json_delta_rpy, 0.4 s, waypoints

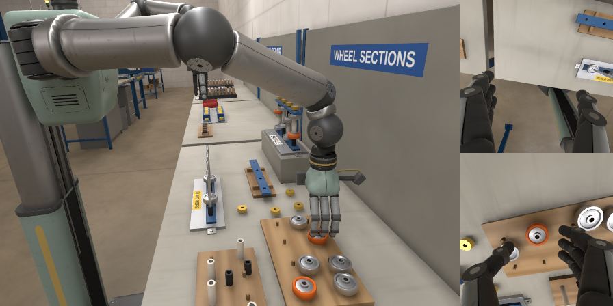R 637 -347 72, 0 0 -100, -23 -97 0, 71, tips 0 -45 145, 23 43 146, 0 43 147, -23 44 146. L 425 330 302, 1 0 -100, 0 -100 0, 126, tips 0 76 145, 23 -74 147, 0 -74 147, -23 -74 147. Base. Camera 333 -915 488, 15 93 -35, 98 -17 -5

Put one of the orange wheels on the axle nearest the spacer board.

{"right": {"position": {"x": 0.5, "y": 0.5, "z": -35.8}, "grip": 0.42, "thumb": {"thumb_x": 0.0, "thumb_y": 7.4, "thumb_z": 0.0}, "index": {"index_x": 0.0, "index_y": -5.9, "index_z": 0.0}, "middle": {"middle_x": 0.0, "middle_y": -5.9, "middle_z": 0.0}, "ring": {"ring_x": 0.0, "ring_y": -5.9, "ring_z": 0.0}}, "left": {"position": {"x": 0.4, "y": -0.1, "z": -0.2}, "rotation": {"roll": 0.0, "pitch": 0.1, "yaw": 0.0}}, "base": {"forward": 0.0, "left": 0.1, "turn_left": 0.0}}
